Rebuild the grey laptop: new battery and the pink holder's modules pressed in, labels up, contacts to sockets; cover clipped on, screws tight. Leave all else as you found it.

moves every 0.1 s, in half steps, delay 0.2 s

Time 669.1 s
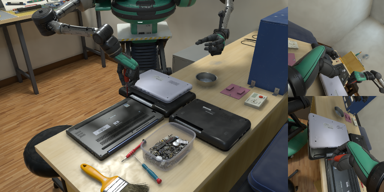C531 R480624481486599494599514505009t515533624i524558625m505556625r490543556l478542551e395571525 L558594509410500456456500590042t515482624i523425626m506425625r490460566l479461560e615562624

R498504499498570499500
R498504499498554499500
R500504500500532500500
hold
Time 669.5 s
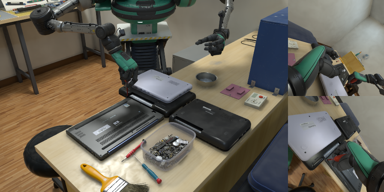C531 R480624480485599501588513454009t515533624i524558625m505556625r490543556l478542551e391571529 L558594509410500456456500590042t515482624i523425626m506425625r490460566l479461560e615562624

hold
hold
R500504500500508500500
R498504499500522500500
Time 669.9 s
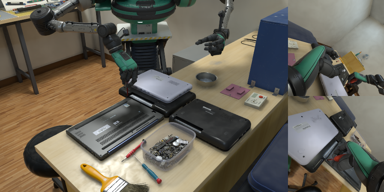C531 R480624480485599503583514446009t515533624i524558625m505556625r490543556l478542551e391572529 L558594509410500456456500590042t515482624i523425626m506425625r490460566l479461560e615562624

R498504499500538500500
R498504499500552500500
R497504500500566500500
R496504499500576500500
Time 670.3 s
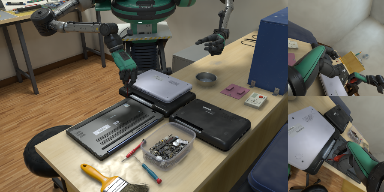C531 R480624480486599505571514431009t515533624i524558625m505556625r490543556l478542551e392572529 L558594509410500456456500590042t515482624i523425626m506425625r490460566l479461560e615562624

R497504497502582501500
R498504499502586501500
R497504500500580500500
R497504500499566502500
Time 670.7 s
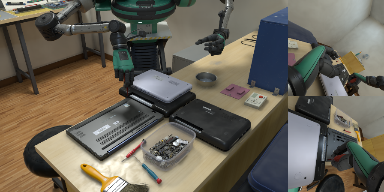C531 R480624480491599512524514404009t515533624i524558625m505556625r490543556l478542551e396577527 L558594509410500456456500590042t515482624i523425626m506425625r490460566l479461560e615562624

R497504500500544503500
R500504500502520501500
R500504500500506500500
hold
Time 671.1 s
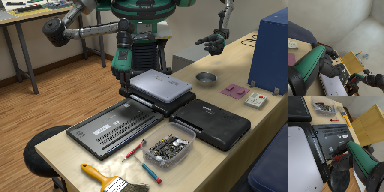C531 R480624480496599514484513402009t515533624i524558625m505556625r490543556l478542551e404583524 L558594509410500456456500590042t515482624i523425626m506425625r490460566l479461560e615562624

R499504502
R499500502
R499492502
R500488500502476501500
R503492500502436501500
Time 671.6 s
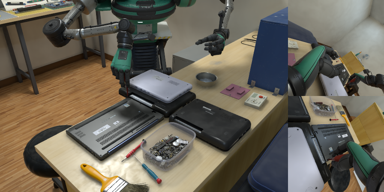C531 R480624481497599514483513402009t515533624i524558625m505556625r490543556l478542551e404583524 L558595509410500456456500590042t515482624i523425626m506425625r490460566l479461560e615562624

R502496501500406500500e444458524
R500498503500396497500
R502498504500394497500
R500500503501392498500
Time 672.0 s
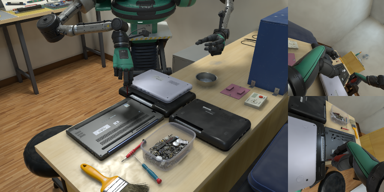C531 R480622480489599512530514406009t515533624i524558625m505556625r490543556l478542551e398578526 L558594508410500456456500590042t515482624i523425626m506425625r490460566l479461560e615562624

R500498503501392498500
R502498501500394497500
R500498500500394497500
R499498502501394498500
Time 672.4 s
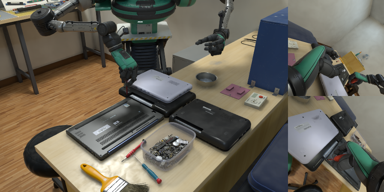C531 R480622481484599502588515454009t515533624i524558625m505556625r490543556l478542551e392572529 L558595508410500456456500590042t515482624i523425626m506425625r490460566l479461560e615562624

R499498502501392498500
R500498503503392500500
R499500502503394500500e551502456
R499500502503394500500
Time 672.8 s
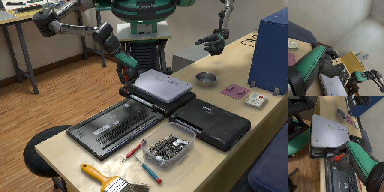C531 R480622481488599491595514529009t515533624i524558625m505556625r490543556l478542551e395572525 L558594508410500456456500590042t515482624i523425626m506425625r490460566l479461560e615562624

R497498500502392501500
R497500503502392501500
R497500500502394501500e557488461
R497502500500394503500e551468462
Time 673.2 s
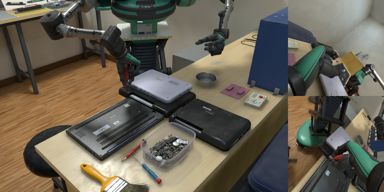C531 R480622481498599486547513587009t515533624i524558625m505556625r490543556l478542551e406573516 L558595508410500456456500590042t515482624i523425626m506425625r490460566l479461560e615562624

R498500499500416503500e536458468
R500498500500458503500
hold
hold
